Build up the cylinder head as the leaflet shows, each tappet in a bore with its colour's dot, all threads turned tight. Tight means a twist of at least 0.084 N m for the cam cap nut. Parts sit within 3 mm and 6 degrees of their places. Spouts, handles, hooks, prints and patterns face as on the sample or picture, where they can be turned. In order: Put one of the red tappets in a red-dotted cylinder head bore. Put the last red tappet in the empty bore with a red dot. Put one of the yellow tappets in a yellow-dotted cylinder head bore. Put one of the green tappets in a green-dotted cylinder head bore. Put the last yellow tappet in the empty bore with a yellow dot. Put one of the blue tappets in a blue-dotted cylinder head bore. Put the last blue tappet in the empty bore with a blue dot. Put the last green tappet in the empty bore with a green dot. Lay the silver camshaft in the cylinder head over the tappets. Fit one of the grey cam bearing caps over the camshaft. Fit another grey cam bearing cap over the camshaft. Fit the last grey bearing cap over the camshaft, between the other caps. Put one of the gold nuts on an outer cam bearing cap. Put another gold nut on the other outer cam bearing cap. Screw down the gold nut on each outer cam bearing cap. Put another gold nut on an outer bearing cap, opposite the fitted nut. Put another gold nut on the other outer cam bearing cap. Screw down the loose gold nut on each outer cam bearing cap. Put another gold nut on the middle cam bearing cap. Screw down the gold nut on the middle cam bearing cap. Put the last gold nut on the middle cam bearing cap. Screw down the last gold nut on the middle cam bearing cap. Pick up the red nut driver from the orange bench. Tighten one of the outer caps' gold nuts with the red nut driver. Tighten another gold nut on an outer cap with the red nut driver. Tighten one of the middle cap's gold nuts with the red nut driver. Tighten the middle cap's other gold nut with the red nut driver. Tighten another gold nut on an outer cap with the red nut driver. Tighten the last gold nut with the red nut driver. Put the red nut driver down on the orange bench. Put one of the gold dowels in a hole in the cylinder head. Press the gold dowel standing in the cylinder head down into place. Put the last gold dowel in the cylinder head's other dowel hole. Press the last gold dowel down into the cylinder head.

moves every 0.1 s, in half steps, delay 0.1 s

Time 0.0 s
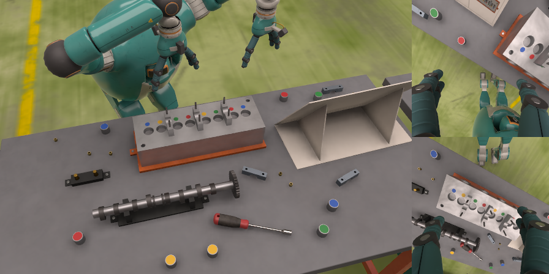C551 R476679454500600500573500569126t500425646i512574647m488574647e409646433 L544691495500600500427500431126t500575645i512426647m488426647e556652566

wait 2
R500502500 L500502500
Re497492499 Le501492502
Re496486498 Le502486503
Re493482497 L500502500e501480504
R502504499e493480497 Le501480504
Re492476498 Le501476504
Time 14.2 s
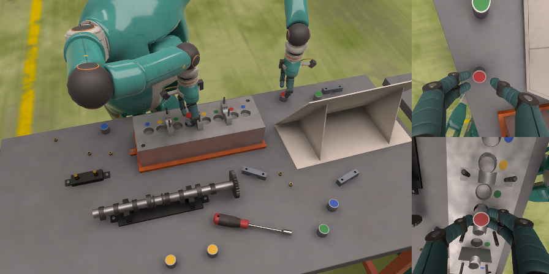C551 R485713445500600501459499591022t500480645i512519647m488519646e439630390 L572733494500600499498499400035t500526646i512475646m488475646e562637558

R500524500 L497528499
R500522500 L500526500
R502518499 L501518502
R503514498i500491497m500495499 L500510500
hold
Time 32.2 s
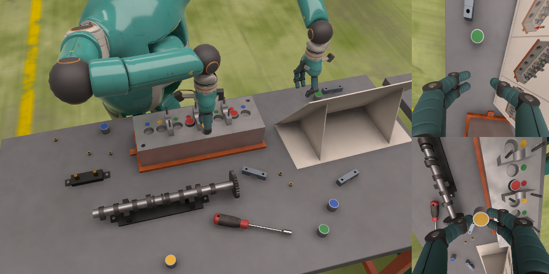C551 R499694427500600500492500600022t500479645i512519647m488519646e433623391 L590724488500600500536500407034t500526645i512475646m488475646e562637551

R494492598e544478526 L571522536499492498500
R494524584e550496519 L554530529500494500500
R498544564503500501500e548506518 L536522517500496500500
R498558543 L517516508
R499564523 L506508501
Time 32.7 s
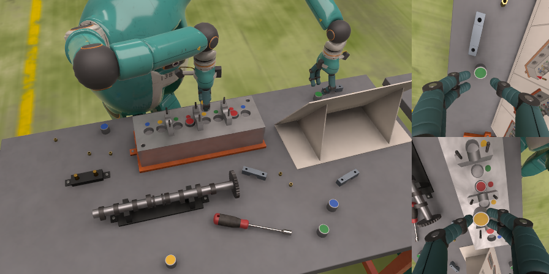C551 R497701447500600501492499600022t500479645i512519647m488519646e445622396 L603730495499600500540500408034t500526645i512475646m488475646e563643551

R500558510 L500504500
R499544503500500500500
R500528500
R502514499
hold
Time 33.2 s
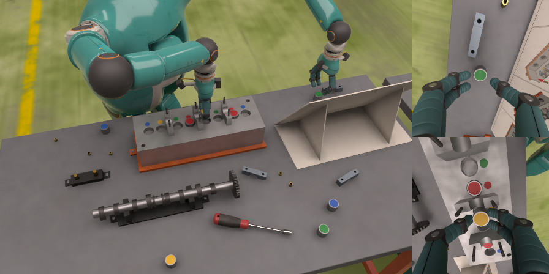C551 R497711448499600501492499600022t500479645i512519647m488519646e450627396 L603730495500600500540500408034t500526645i512475646m488475646e563644551

R500500500
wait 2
R502502499 L499506498
R502506499 L501512497501500497500
R501514497 L501520497
R501520497499500498500 L502526499
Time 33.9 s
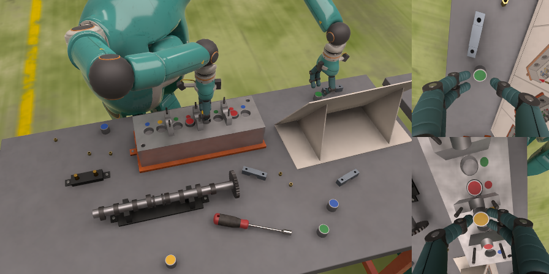C551 R498712448500600501492499600022t500479645i512519647m488519646e450628395 L604732495501600500540500408034t500526645i512475646m488475646e563645550

R502524499e509504503 L502528499
R500522500 L500524500
R500514500 L500516500
R500508500 L500508500
hold
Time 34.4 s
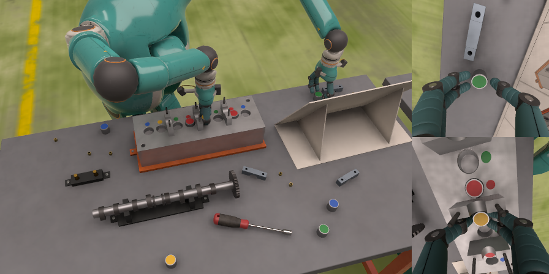C551 R498717448500600501492499600022t500479645i512519647m488519646e452630396 L604738495501600500540500408034t500526645i512475646m488475646e564648549

hold
hold
Rt500505499i500496499m500497500 Lt500493500i500508500m500508500
Rt500499500i500499500m500499500 Lt500489500i500512500m500511500
Rt500498500i500501500m500501500 Lt500497500i500501500m500501500
Rt500497500i500503500m500503500 Lt500498499i500501499m500501499
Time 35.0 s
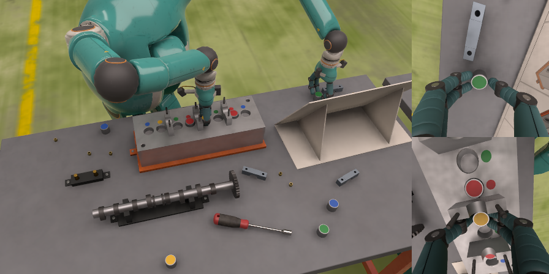C551 R498718448500600501492499600024t500478645i512520647m488519647e452630396 L604738495501600500540500408024t500521646i512480647m488480647e564648549

Rt500497500i500504500m500504500 Lt500494497i500504498m500504498
Ri500504500m500504500 Lt500492497i500507498m500507498
Lm500506498
Ri500503500m500502500 Lt500492498i500508498m500507498
Rt500499500m500502500
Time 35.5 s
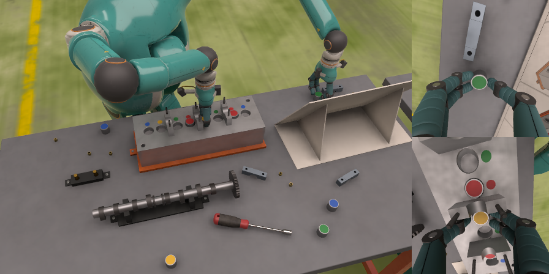C551 R498718448500600501492499600032t500474646i512524647m488524647e452630396 L604738495501600500540500408023t500520645i512480646m488480646e564648549

hold
R500498500 L500498500i500507498
R500494500 L500494500
R500482500 L495486496
R500470500 L486478493
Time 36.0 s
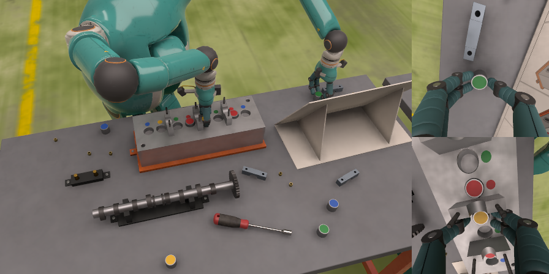C551 R498717448500600501492499600035t500474646i512526647m488525647e451629396 L604737495501600500540500408023t500520645i512480646m488481646e564647550

R500454500 L468468485
R499440498 L449460474
R497432488500504500500 L430456465
R494432470501510502500e457468498 L417454460
R490444449501516502500 L410454457
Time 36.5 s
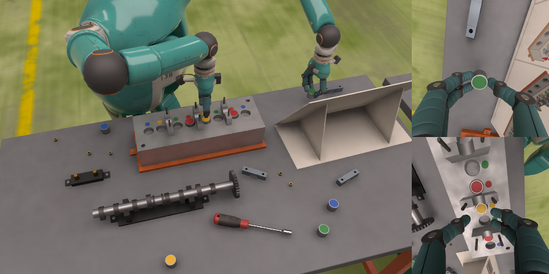C551 R497702446500600501494499600035t500474646i512526647m488525647e444622395 L591728488501600500540499408023t500520645i512480646m488481646e562638550

R485460428500522500500 L412454456
R481484411498526501500 L412456456
R479502405498528501500 L411454454e481458472
R480518403500530500500 L409454455e477456467
R480528403500530500500 L412454456
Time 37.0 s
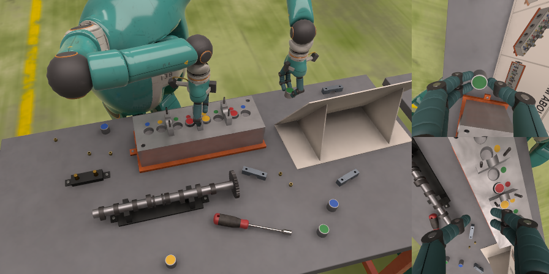C551 R493696424500600501517499599035t500474646i512526647m488525647e426624389 L566715476502600500540499408023t500520645i512480646m488481646e557626544

R480534403498530501500 L412454456
R480536403498528501500e458520488 L412452456
R481534404500528500500e463516491 L411454459
R481532404499530498500 L412454456
R480532403497530499500 L412452456
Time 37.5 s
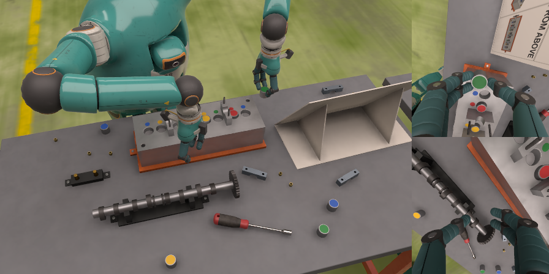C551 R487705398500600501543499590035t500474646i512526647m488525647e414630386 L542703465501600500540499408023t500520645i512480646m488481646e550618533

R478536404498528501500 L412456456e460470452
R481534404500528500500 L412466456499500503500e457472452
R481534404500530500500 L413480458
R481536404498530501500 L421504462
R481536404497528499500 L435532469
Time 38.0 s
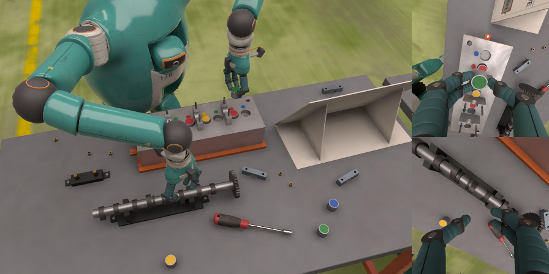C551 R482715372499600501566500575035t500474646i512526647m488525647e411636384 L518694453501600500540499408023t500520645i512480646m488481646e539612519

R482536406497528499500 L455550477
R482536406499530498500e517522493 L474562486
R484538412500526500500e525522495 L488558493
R484538424498522501500 L494544499
R489536442497518499500 L500526500
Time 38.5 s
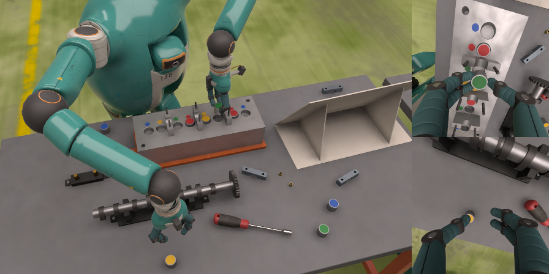C551 R476725347499600501583500555035t500474646i512526647m488525647e417643382 L509708449500600500540499408023t500520645i512480646m488481646e536618510

R491530462497512499500 L501514502
R495522482500506500500 L500504500
R500510493 L500500500
R502504499
hold
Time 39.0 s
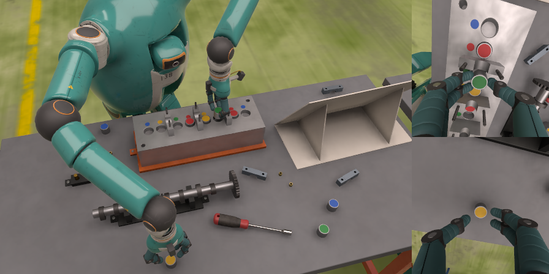C551 R475731339499600501587500549035t500474646i512526647m488525647e419647382 L509710449500600499540499408023t500520645i512480646m488481646e537619510

hold
hold
R500506500 L500502500
R499512498499500498500 L498506501
R499520498 L499514503
R499526498 L499520503
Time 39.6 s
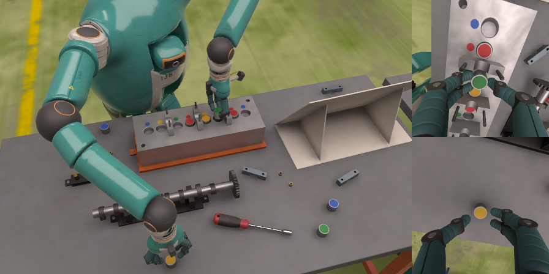C551 R475733339500600500587500549035t500474646i512526647m488525647e419648382 L509711449500600499540499408023t500520645i512480646m488481646e537619509

R499530498 L499524503
R499528498 L500522500
R500518500 L500514500
R500510500 L500506500
hold
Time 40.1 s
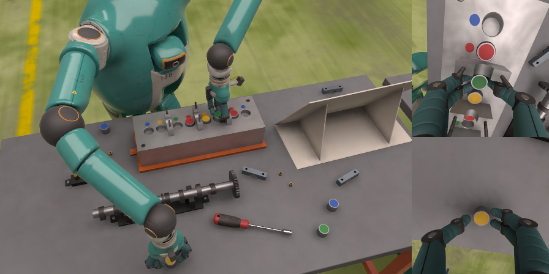C551 R475739339500600500587500549035t500474646i512526647m488525647e420651381 L509716449500600499540499408023t500520645i512480646m488481646e537622508

L500502500
hold
hold
hold
Rt500509500i500490500m500491500 Lt500495498i500503499m500503499
Rt500502499i500497499m500498499 Lt500501500i500501500m500501500
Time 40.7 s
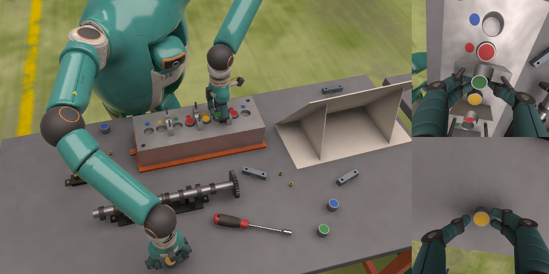C551 R475739339500600500587500549031t500476646i512524647m488524647e420651381 L509717449500600499540499408023t500520645i512480646m488480646e537622508

Rt500505498i500495498m500495498 Lt500502500i500498500m500498500
Rt500501500i500498500m500494500 Lt500503500i500497500m500497500
Rt500499501i500500501m500496501 Lt500503500i500496500m500496500
Rt500500501i500499500m500501500 Lt500503500
Rt500505499i500497499m500500499 Li500497500m500498500
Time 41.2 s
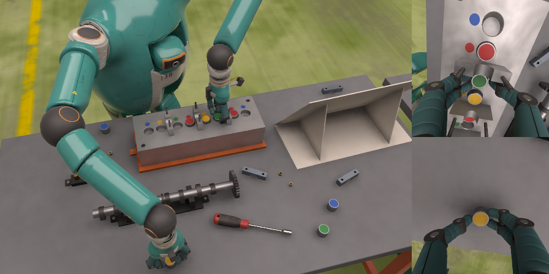C551 R475739339500600500587500549026t500477646i512521647m488519647e420651381 L509717449500600499540499408031t500525645i512476647m488477646e537622508

Rt500506498 Lt500502500m500498500
Rt500503498i500498499 L500498500
R500496500t500505499i500495499m500495499 L500492500
R501486502t500506499i500494499 L500482500
R501472502t500506498i500494498 L498468501
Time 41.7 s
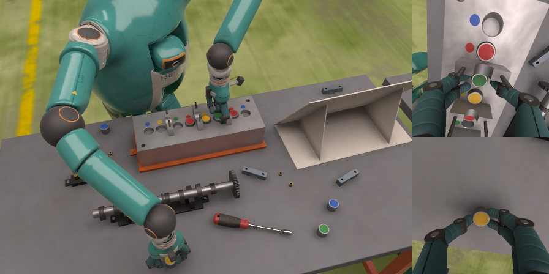C551 R475738339500600500587500549023t500479645i512520647m488519646e420650381 L509715449500600499540499408035t500527645i512475647m488475646e537621509

R500454500t500507498i500494498m500495499e493472505 L500452500
R498436501t500508497i500493498 L501438502
R498426501t500509497m500494498 L510428508
R498428501i500492498m500493498 L522426519502498499500
R501438502t500510497 L536436531
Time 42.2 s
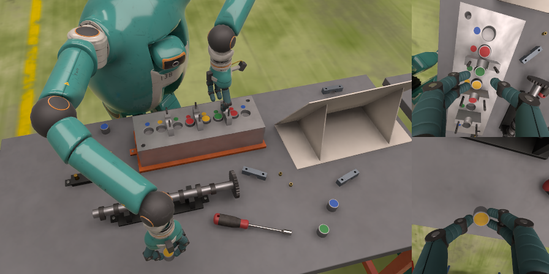C551 R474722339500600500587500549022t500480645i512520647m488519646e417643382 L511698451501600499541499409035t500527645i512475647m488475646e537613516

R501458502 L552460544e523478562
R500478500 L564490555e529490565
L572516560
L573536561
L572550563
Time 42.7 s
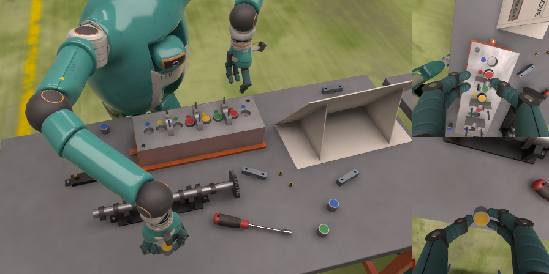C551 R475716339500600500587500549022t500480645i512520647m488519647e416641383 L528697466501600500541499409035t500527645i512475647m488475646e546612533

L565552557
L558546550
L546534539
L530522526
L516512513
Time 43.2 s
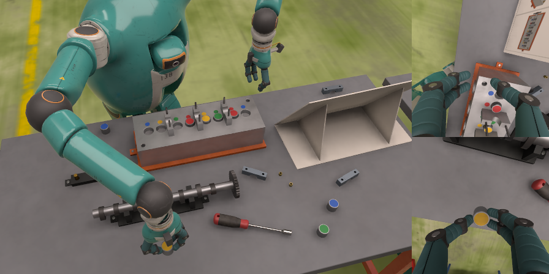C551 R475716339500600500587500549022t500480645i512520647m488519647e416641383 L542708478501600500541500409035t500527645i512475647m488475646e553619545

R500500500 L506506505
hold
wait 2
B500501499
B500503495
B500506489
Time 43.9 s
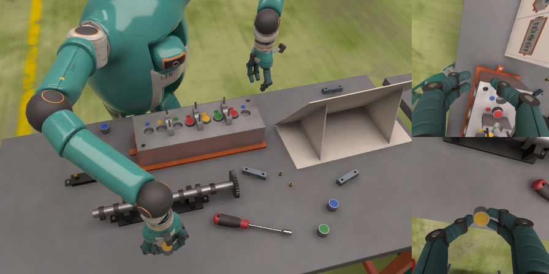C551 R474716339500600500587500549022t500480645i512520647m488519647e415641383 L543708478501600500541500409035t500527645i512475647m488475646e554619545

B500509483
B500512478
B500515472
B501518467
B501521462
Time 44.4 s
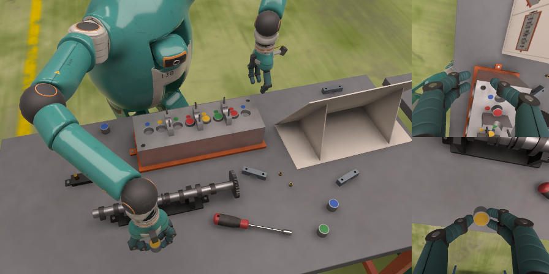C551 R464716342500600500591500541022t500480645i512520647m488519647e408641392 L544708475501600500533500406035t500527645i512475647m488475646e561619540

B501523457
B501526452
B501528448
B502530444
B502532440
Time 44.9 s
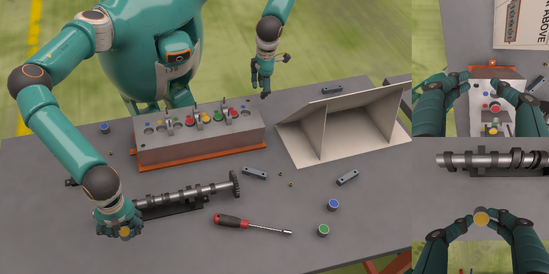C551 R442716351500600500597500525022t500480645i512520647m488519647e395641411 L544708468501600500516500401035t500527645i512475647m488475646e573619528

B502534437
B502536435
B502537433
B503538430
B503538428
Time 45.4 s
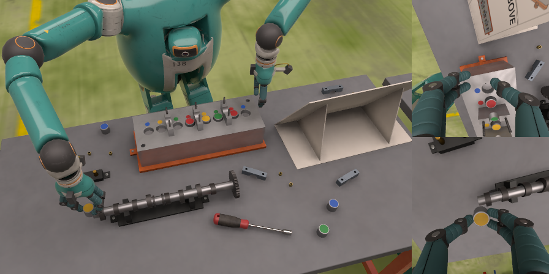C551 R415716370500600500600500500022t500480645i512520647m488519647e384641440 L543708459501600500492500400035t500527645i512475647m488475646e585619510

B503539428
B503539428
B503539427
B503539427
B502539428
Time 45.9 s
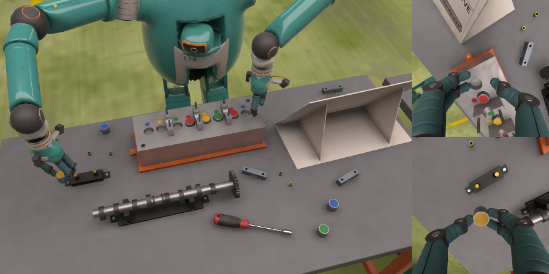C551 R391716398500600500596500473022t500480645i512520647m488519647e380641474 L538708448501600499465500406035t500527645i512475647m488475646e593619486

B502538429
B502537431
B503536433
B503535436
B502533438
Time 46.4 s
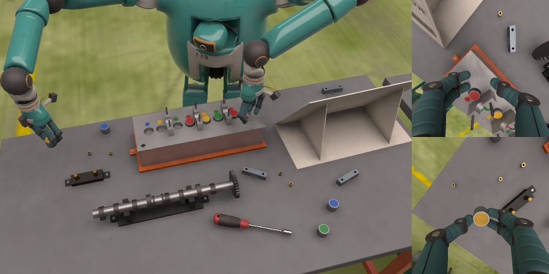C551 R376716430500600500586500449022t500480645i512520647m488519647e386641505 L531708440501600499442500419035t500527645i512475647m488475646e594619462

B501532442
B501529446
B501527450
B501525454
B501522459
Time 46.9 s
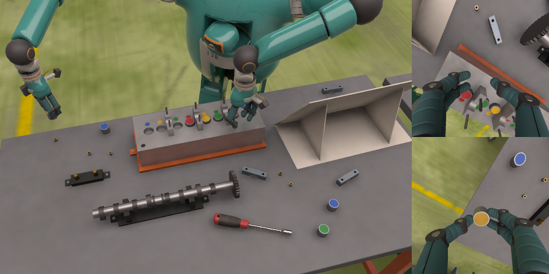C551 R371716457500600500574500432022t500480645i512520647m488519647e395641528 L525708435500600499426500433035t500527645i512475647m488475646e591619445

B501519464
B501517469
B501514474
B500511480
B500508486
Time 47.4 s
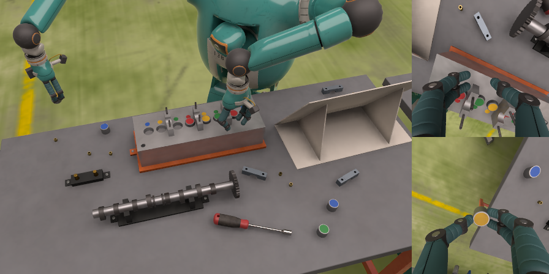C551 R370716473500600500565500424022t500480645i512520647m488519647e402641540 L520708433500600499418500442035t500527645i512475647m488475646e587619435

B500505492
hold
hold
hold
hold
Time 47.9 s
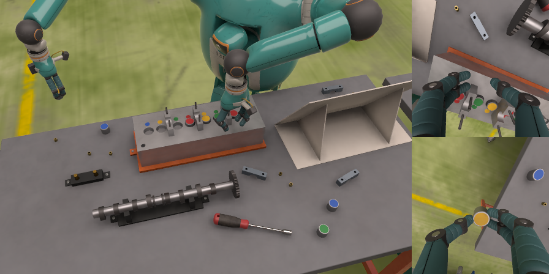C551 R371716476500600500563500423022t500480645i512520647m488519647e403641541 L520708432500600499417500444035t500527645i512475647m488475646e587619434

hold
R509496496500502500500 L510500493
R523494491500504500500 L521500485500498500500
R545488484500508500500 L543500471500494500500
R562480477500512500500 L561498458500492500500
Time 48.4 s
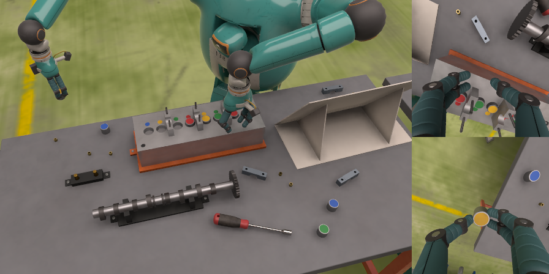C551 R376715474500600500561500420022t500480645i512520647m488519647e404640542 L524708429500600499418500442035t500527645i512475647m488475646e592620434

R578476469500514500500 L577496445500490500500
R590474465500516500500e510476486 L586496439500488500500
R595474465502518499500e513474479 L591498435500488500500
R595472465502518499500e513478477 L591498435500488500500
R595474465502518499500e514480471 L591500438500488500500
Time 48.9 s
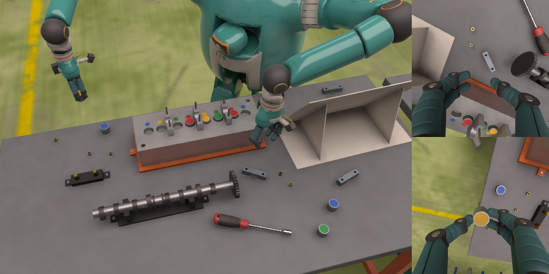C551 R399708465500600501548501412022t500480645i512520647m488519647e406634538 L547708413500600500425500434035t500527645i512475647m488475646e613623437

R592470464499518498500t500511496i500493498e517476469 L588498438500488500500e558510521
R593474463499518498500 L589506439499488498500
R593472463500518500500 L586514439499488498500
R593476466500518500500 L583532441500488500500
R593472463499518498500e530476455 L580542443500490500500
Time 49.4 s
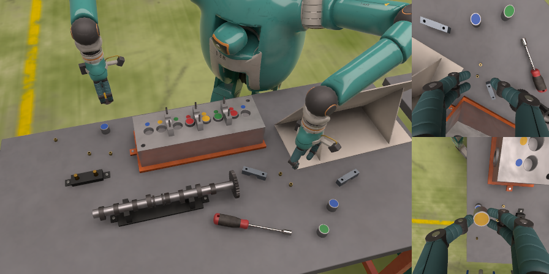C551 R425701455500600500532500405022t500480645i512520647m488519647e412628527 L571711396500600500433500426035t500527645i512475647m488475646e626629440

R593472463499518498500 L578550444499490498500
R595472465500518500500 L575556447499490498500
R593476466502518499500 L569558453500492500500
R590480465502516499500e544482448 L558552461498492501500
R584496467500516500500e546484450 L539544471e494516492
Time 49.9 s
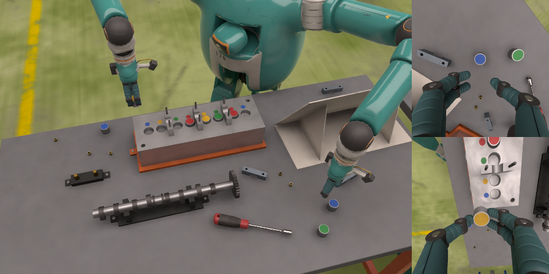C551 R450694445500600501516501401022t500480645i512520647m488519647e422623513 L590725383500600500440500420035t500527645i512475647m488475646e628637439

R577516471499514498500e541496453 L522534483499498498500
R557536478499510498500 L509516492499498498500
R536554485500508500500 L504508499
R517560493
R506556498
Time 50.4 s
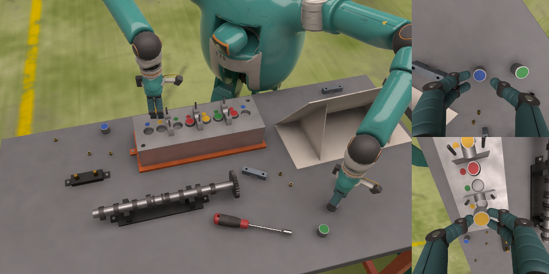C551 R464704440500600501507501400022t500480645i512520647m488519647e429626503 L593730380500600500441500419035t500527645i512475647m488475646e627638438

R500544500
R500532500
R500518500
R500508500
R500502500
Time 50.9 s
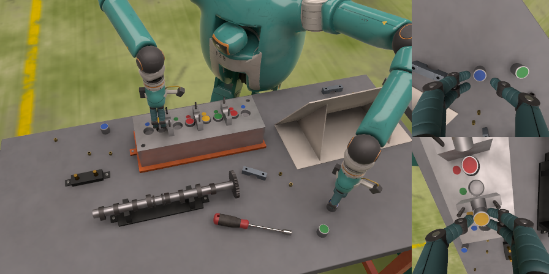C551 R464712440500600501507500400022t500480645i512520647m488519647e428629502 L593730380500600500441500419035t500527645i512475647m488475646e627638438

hold
R500500500
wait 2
R500502500 L497506499
R499506498 L497512499
R498514497 L499520498
R499520498e502504496 L500526500
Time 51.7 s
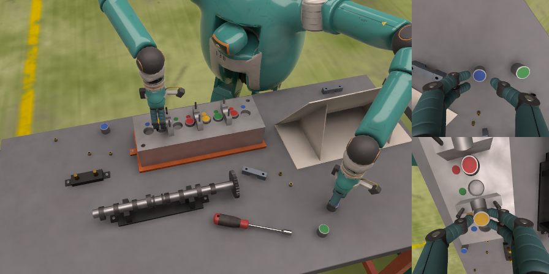C551 R463713440500600501507500400022t500480645i512520647m488519647e428631501 L593732380500600500441500419035t500527645i512475647m488475646e626639437

R497524499 L498528501
R500520500 L500524500
R500514500 L500516500
R500508500 L500510500
hold
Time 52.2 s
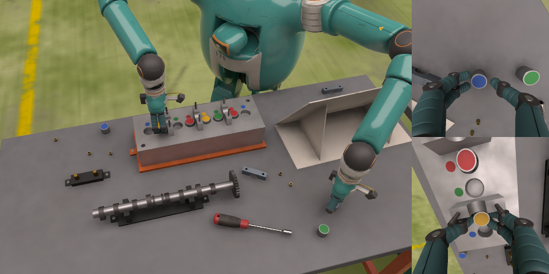C551 R463718439500600501507501400022t500480645i512520647m488519647e429632500 L593738380500600500441500419035t500527645i512475647m488475646e625641435

hold
hold
Rt500505498i500496499m500497499 Lt500492500i500508500m500508500
R500500500t500499500i500499500m500499500 Lt500488500i500512500m500511500
Rt500499500i500502500m500501500 Lt500497500i500501500m500501500
Rt500498500i500503500m500503500 Lt500498499i500502499m500501499
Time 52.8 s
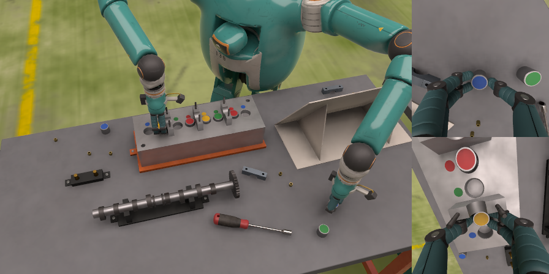C551 R463718440500600500508500400025t500478645i512521647m488520647e429632500 L593738380500600500441500419024t500521646i512480647m488480647e625641435

Rt500497500i500504500m500504500 Lt500494497i500505497m500504498
Rt500495500i500505500m500505500 Lt500492497i500507498m500506498
Rt500497500i500505500 Li500506498
Rt500498500 Lt500492497i500508498m500507498
Ri500501500
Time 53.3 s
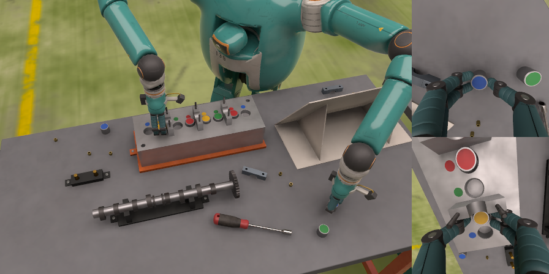C551 R463718440500600500507500400035t500474645i512527647m488525647e429632500 L593738380500600500441500419022t500520645i512480646m488480646e625641435

hold
R500498500i500499500 L500498500i500507498
R500494500 L500494500
R500482500 L494488502
R500470500 L485480503
R498456501 L467474505
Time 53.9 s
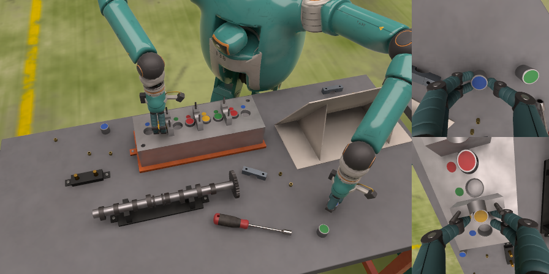C551 R463715439500600500508500400035t500474645i512526647m488525647e429631501 L591736381500600500441500420022t500520645i512480646m488481646e625640436

R497444502 L446472510500498500500
R485448506e495472521 L425472515
R466464511e484478530 L412470516500498500500
R445488518500500500500e470494537 L408472521500498500500
R425510525e460508541 L411470529
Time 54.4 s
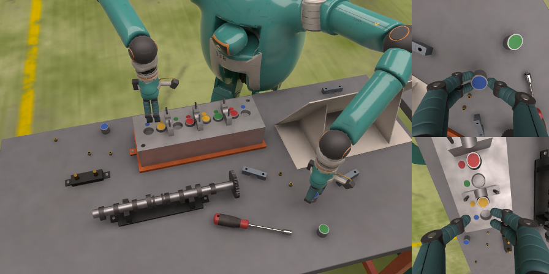C551 R456704442500600500508500400035t500474645i512526647m488525647e425626507 L572728385500600499442500419022t500520645i512480646m488481646e617636433

R411530529e457516544 L422472546501498502500
R407536530 L435472561501496502500
R408538529 L447472575e492466510
R411546529 L455472584500498500500
R411550529 L459472589500498500500
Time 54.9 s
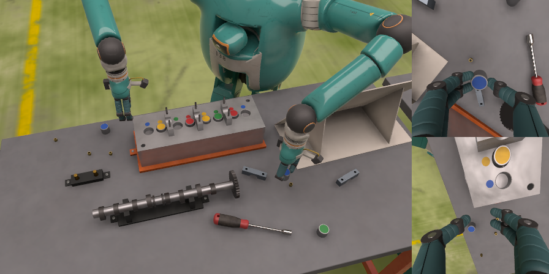C551 R432714450500600500508500400035t500474645i512526647m488525647e414632519 L555721402500600499444499417022t500520645i512480646m488481646e613628434

R414552527e474526532 L460472590
R420554525e479524526 L460472590501498502500
R433554522e484526518 L459472589
R448550516 L459474589502496499500
R465538509 L457474590
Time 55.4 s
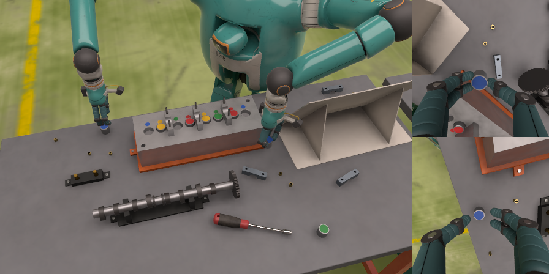C551 R412728456501600500508500400035t500474645i512526647m488525647e409639525 L544713427499600499446498416022t500520645i512480646m488481646e609620437

R482526505 L458476591
R494512502 L458478591501498502500e457466508
L462484586e448468509
L467494576e450476505
L475504556502498499500e455486502
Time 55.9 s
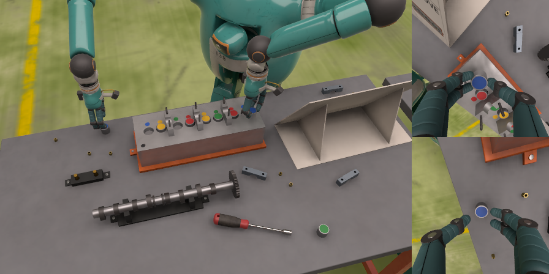C551 R410731457500600500508500400035t500474645i512526647m488525647e408641525 L533708450499600499447498415022t500520645i512480646m488481646e597612439

R500500500 L485508535
L491510518
L497510507501500502500
hold
hold
